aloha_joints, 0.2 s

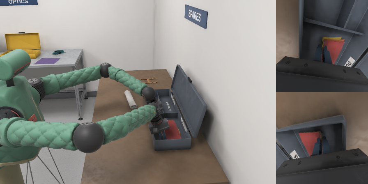R joints 105 30 -111 92 84 -66 -27, 911 -88 838, 34 1 -94, -94 -2 -34, 5. L joints 93 36 -95 94 75 -76 -29, 908 133 838, 34 0 -94, 94 2 34, 6. Torso joints 494. Base. Camera 715 -1255 1686, 4 91 -42, 100 -5 -2
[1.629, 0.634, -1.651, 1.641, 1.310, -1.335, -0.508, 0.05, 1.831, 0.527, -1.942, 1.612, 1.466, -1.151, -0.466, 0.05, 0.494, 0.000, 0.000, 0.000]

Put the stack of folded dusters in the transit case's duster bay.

[1.621, 0.636, -1.653, 1.649, 1.317, -1.343, -0.505, 0.00, 1.822, 0.530, -1.941, 1.620, 1.476, -1.158, -0.467, 0.00, 0.494, 0.000, 0.000, 0.000]
